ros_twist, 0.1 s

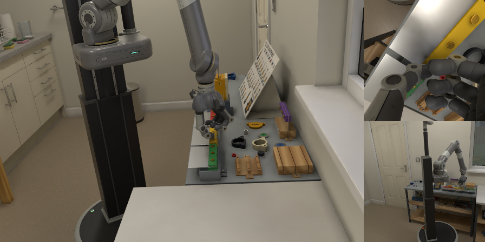R 471 233 853, 1 0 -100, -7 100 0, 0, tips 0 4 172, 30 14 132, 0 15 132, -30 14 132. Base. Camera 1583 -361 1457, -84 37 -39, 44 89 -10

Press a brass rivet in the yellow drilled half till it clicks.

twist: {linear: {x: -0.006, y: 0.002, z: 0.015}, angular: {x: 0.00, y: 0.00, z: 0.00}}
gripper: {position: 0.000}
thumb: {thumb_x: 0.000, thumb_y: 0.000, thumb_z: 0.000}
index: {index_x: 0.000, index_y: 0.000, index_z: 0.000}
middle: {middle_x: 0.000, middle_y: 0.000, middle_z: 0.000}
ring: {ring_x: 0.000, ring_y: 0.000, ring_z: 0.000}
cmd_vel: {linear: {x: 0.000, y: 0.000}, angular: {z: 0.00}}
